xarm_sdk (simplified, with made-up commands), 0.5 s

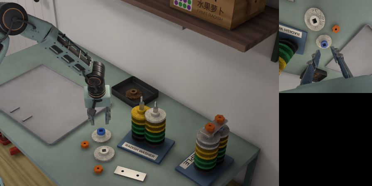R 571 25 96, 18 21 -96, -78 63 -1, 45. Base. Camera -165 -939 1116, 57 57 -59, 71 -70 0
arm.set_servo_cartesian([570.8, 25.0, 96.2, -179.6, 15.9, -128.6])
arm.set_gripper_position(279)
base.move(0.0, 0.0, 0.0)

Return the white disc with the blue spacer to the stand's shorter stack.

arm.set_servo_cartesian([570.9, 24.9, 80.0, -179.5, 16.0, -128.0])
base.move(0.0, -0.1, 0.0)
